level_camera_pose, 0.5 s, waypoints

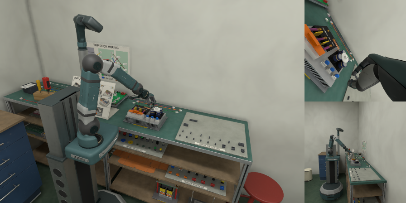R 34 673 1232, 38 92 -5, 38 -11 92, 7, tips 15 31 125, 16 63 125, 6 43 74. Base. Camera 867, 2 45 89, 100 -4 0
R509668558538592495538489592007t500500500i500500500m500500500 B500500500

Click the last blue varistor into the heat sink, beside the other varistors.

R508668558537593495538490592006
